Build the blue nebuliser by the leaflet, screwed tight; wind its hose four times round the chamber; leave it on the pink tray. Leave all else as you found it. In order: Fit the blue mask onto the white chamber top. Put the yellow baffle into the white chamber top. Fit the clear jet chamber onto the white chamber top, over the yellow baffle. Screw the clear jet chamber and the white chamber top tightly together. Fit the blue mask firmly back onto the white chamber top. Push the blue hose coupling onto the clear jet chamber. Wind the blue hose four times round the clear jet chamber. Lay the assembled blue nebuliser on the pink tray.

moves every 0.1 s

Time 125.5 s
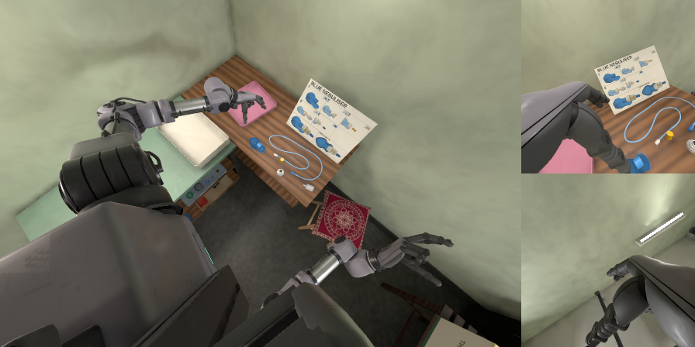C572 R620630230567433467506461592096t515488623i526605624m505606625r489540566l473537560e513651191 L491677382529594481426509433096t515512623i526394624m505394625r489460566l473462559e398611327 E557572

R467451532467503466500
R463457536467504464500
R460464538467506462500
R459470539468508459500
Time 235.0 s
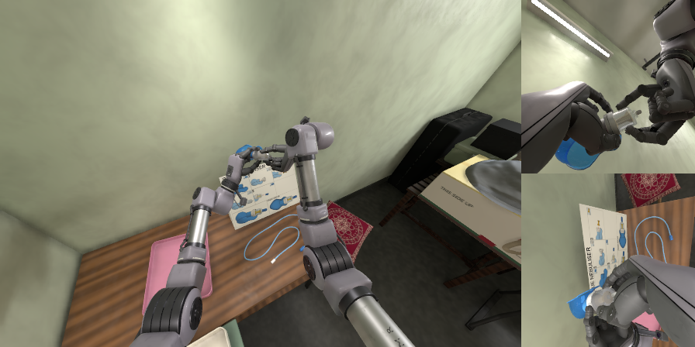C544 R506600378411527536534593515027t515526624i522568625m505567625r488543556l472540552e542610288 L498603381571504570519595475022t516478624i523428625m505454563r488457556l472459551e458615264 E487544

R500501500492502503500
R500501500485504506500
R500501500481506507500
R500501500480506507500 Lt504472492i498521494
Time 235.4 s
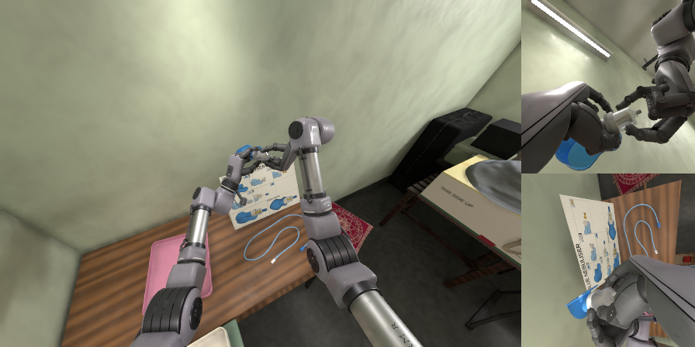C544 R506600378411526536526596494027t514525624i522568625m505567625r488543556l472540552e544606290 L498603381571504570519595475022t516478624i523428625m505454563r488457556l472459551e458615264 E487544

R500501500480506507500 Lt504468489i498526492
R501501500481505507500 Lt504463486i497530489
R500502499487503505500t509542481l500501499 Lt504460483i497534486
R500501499 Lt505456480i497537483
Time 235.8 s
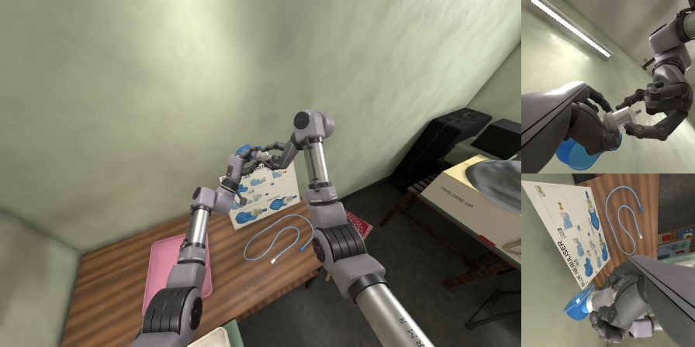C544 R506600378411526536517595472027t513525624i522567625m505567625r488543556l472540551e546600293 L498603381571504570519595475021t515477624i523428625m505454563r488457556l472459551e458615263 E487544

Lt506455479i497539482
hold
hold
R500502500492502502500t510543480
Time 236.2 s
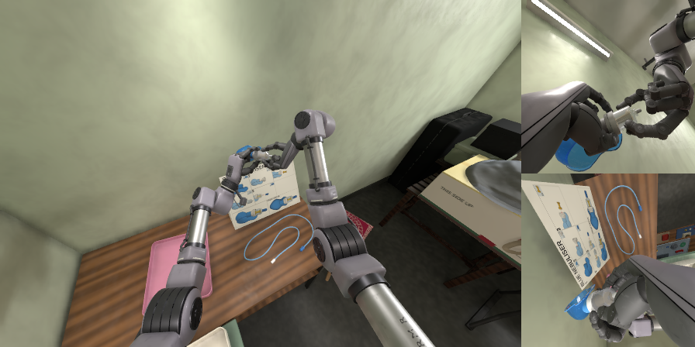C544 R506600378411526536516594471027t514525624i522567625m505567625r488543556l472540551e547599293 L498603381571504570519595475020t513476624i523428625m505454563r488457556l472459551e458615264 E487544

R499502500484504506500
R500501500480506508500
R500502500479506508500
R500502499479506507500
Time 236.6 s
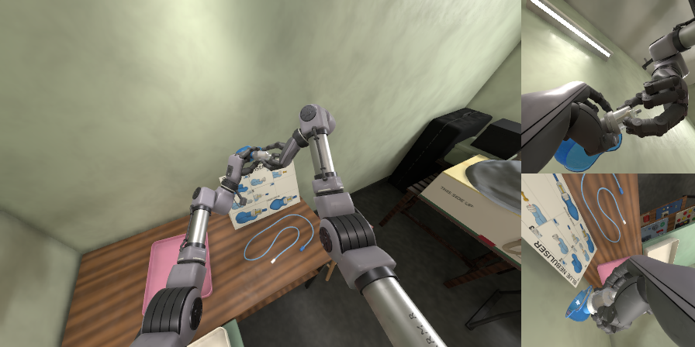C544 R506600378411526537503584446027t513525624i522567625m505567625r488543556l472540551e549593296 L498603381571505570519595474020t514476624i523428625m505454563r488457556l472459551e458615264 E487544

R499502499481505507500
R499501499487503505500
Rt514543480m500477488
hold
